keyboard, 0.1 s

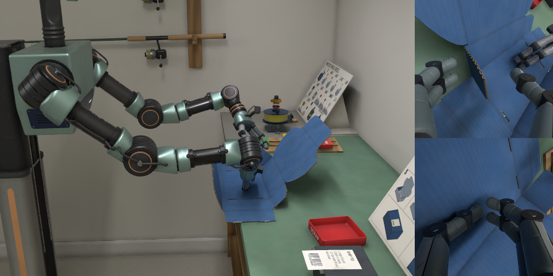R 126 642 1481, 5 70 71, 30 -69 66, 3, tips 0 -10 144, 12 11 147, -12 11 147. L 167 576 1638, 37 63 -68, -62 -38 -69, 73, tips 0 45 146, 12 -44 147, -12 -44 147. Base. Camera 664, -1 31 95, 100 2 0

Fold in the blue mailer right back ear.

R> z26 L> d6 f10 s12
